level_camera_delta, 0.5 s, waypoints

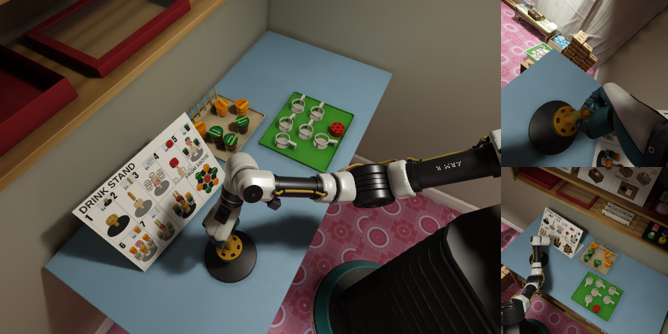R -61 774 260, 0 100 0, -54 0 -84, 10, tips 16 30 124, 16 64 125, 7 44 72, -10 41 63, -21 39 57. Base. Camera 1745, 0 84 54, 100 0 0

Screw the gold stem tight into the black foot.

R500500499500525500490t503529488i504473488m500500495r499500495l500500497 B500500500
